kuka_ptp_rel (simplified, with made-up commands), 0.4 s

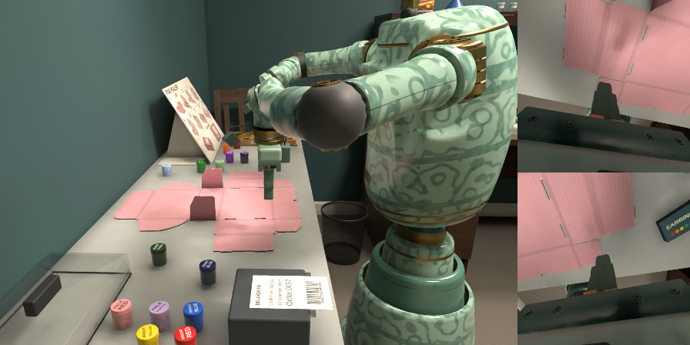R joints 92 48 -93 125 113 -104 108, 401 -181 873, -1 0 -100, 4 -100 0, 0. L joints 92 45 -92 123 112 -103 113, 413 163 876, 1 -2 -100, 5 -100 2, 0. Torso joints 266. Base. Camera 396 953 1207, 5 -94 -33, -100 -4 -1

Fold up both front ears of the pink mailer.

L: PTP_REL {A1 0.25, A2 2.13, A3 -1.45, A4 4.72, A5 -0.52, A6 -0.47, A7 2.98}
